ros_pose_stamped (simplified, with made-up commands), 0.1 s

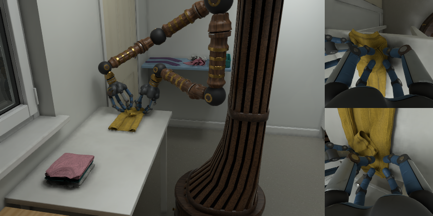R 623 -22 832, -44 1 -90, 63 -71 -31, 39, tips 0 -29 179, 29 1 180, 1 30 179, -29 0 179. L 516 -21 831, 41 -1 -91, -65 -70 -29, 39, tips 0 30 179, 29 0 179, 0 -29 179, -29 1 180. Base. Camera 82 1592 1521, 17 -91 -38, -98 -18 -1
right_pose: {position: {x: 0.6233, y: -0.0217, z: 0.8317}, orientation: {x: -0.902, y: -0.370, z: 0.206, w: 0.088}}
right_gripper: {position: 0.0388}
right_thumb: {thumb_x: 0.0000, thumb_y: -0.0287, thumb_z: 0.1789}
right_index: {index_x: 0.0295, index_y: 0.0011, index_z: 0.1799}
right_middle: {middle_x: 0.0009, middle_y: 0.0297, middle_z: 0.1793}
right_ring: {ring_x: -0.0294, ring_y: 0.0000, ring_z: 0.1792}
left_pose: {position: {x: 0.5161, y: -0.0215, z: 0.8307}, orientation: {x: -0.901, y: 0.379, z: -0.195, w: 0.079}}
left_gripper: {position: 0.0390}
left_thumb: {thumb_x: 0.0000, thumb_y: 0.0300, thumb_z: 0.1790}
left_index: {index_x: 0.0286, index_y: -0.0001, index_z: 0.1788}
left_middle: {middle_x: -0.0001, middle_y: -0.0286, middle_z: 0.1788}
left_ring: {ring_x: -0.0295, ring_y: 0.0014, ring_z: 0.1797}
base: {forward: 0.0000, left: 0.0000, turn_left: 0.000}

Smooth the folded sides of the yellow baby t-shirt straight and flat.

right_pose: {position: {x: 0.6231, y: -0.0208, z: 0.8447}, orientation: {x: -0.901, y: -0.370, z: 0.207, w: 0.088}}
right_gripper: {position: 0.0409}
right_thumb: {thumb_x: 0.0000, thumb_y: -0.0294, thumb_z: 0.1787}
right_index: {index_x: 0.0320, index_y: 0.0020, index_z: 0.1810}
right_middle: {middle_x: 0.0019, middle_y: 0.0319, middle_z: 0.1801}
right_ring: {ring_x: -0.0296, ring_y: 0.0003, ring_z: 0.1798}
left_pose: {position: {x: 0.5166, y: -0.0206, z: 0.8409}, orientation: {x: -0.910, y: 0.383, z: -0.146, w: 0.061}}
left_gripper: {position: 0.0393}
left_thumb: {thumb_x: 0.0000, thumb_y: 0.0304, thumb_z: 0.1793}
left_index: {index_x: 0.0284, index_y: -0.0001, index_z: 0.1788}
left_middle: {middle_x: -0.0001, middle_y: -0.0283, middle_z: 0.1788}
left_ring: {ring_x: -0.0313, ring_y: 0.0023, ring_z: 0.1804}
base: {forward: 0.0000, left: -0.0002, turn_left: 0.000}
